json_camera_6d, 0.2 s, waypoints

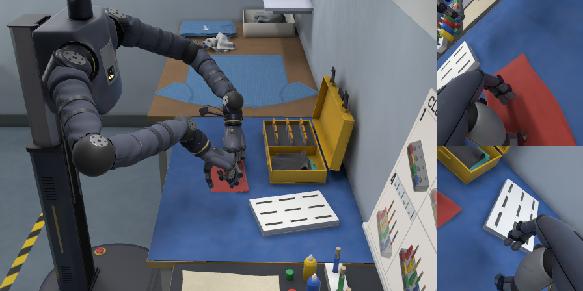R 8 111 1523, 1 88 48, 99 -6 10, 44, tips 15 18 124, 24 76 125, 6 77 125, -10 40 66, -21 39 59. L 36 70 1783, 1 88 48, 0 -48 88, 48, tips 15 -15 124, 23 -78 125, 6 -78 125, -10 -40 66, -21 -39 60. Base. Camera 946, -1 -88 -48
{"right": {"position": [0.008, 0.111, 1.523], "rotation": [-0.118, -0.474, 0.873, 0.993, -0.063, 0.100], "gripper": 0.044, "thumb": [0.015, 0.018, 0.124], "index": [0.024, 0.076, 0.125], "middle": [0.006, 0.077, 0.125], "ring": [-0.010, 0.040, 0.066], "little": [-0.021, 0.039, 0.059]}, "left": {"position": [0.036, 0.070, 1.783], "rotation": [-1.000, 0.008, 0.009, 0.004, -0.477, 0.879], "gripper": 0.048, "thumb": [0.015, -0.015, 0.124], "index": [0.023, -0.078, 0.125], "middle": [0.006, -0.078, 0.125], "ring": [-0.010, -0.040, 0.066], "little": [-0.021, -0.039, 0.060]}, "base": [0.000, 0.000, 0.000]}

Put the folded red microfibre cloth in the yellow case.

{"right": {"position": [0.008, 0.110, 1.523], "rotation": [-0.118, -0.474, 0.872, 0.993, -0.063, 0.100], "gripper": 0.044, "thumb": [0.015, 0.017, 0.124], "index": [0.024, 0.076, 0.125], "middle": [0.006, 0.077, 0.125], "ring": [-0.010, 0.040, 0.066], "little": [-0.021, 0.039, 0.059]}, "left": {"position": [0.037, 0.074, 1.787], "rotation": [-1.000, 0.010, 0.009, 0.003, -0.476, 0.879], "gripper": 0.048, "thumb": [0.015, -0.015, 0.124], "index": [0.023, -0.078, 0.125], "middle": [0.006, -0.078, 0.125], "ring": [-0.010, -0.040, 0.066], "little": [-0.021, -0.039, 0.060]}, "base": [0.000, 0.000, 0.000]}
